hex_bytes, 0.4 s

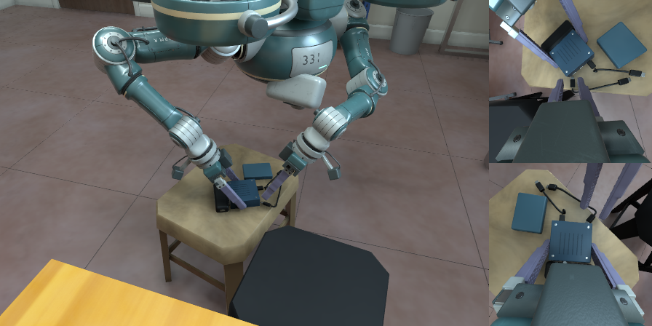R -12 623 648, 50 86 8, 15 0 -99, 77. L 65 594 624, -52 86 -1, 39 24 89, 28. Camera 940, 0 63 78, 100 0 0

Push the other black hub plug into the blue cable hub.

8037F78038008008002697E47DE8127F87FE861A6D
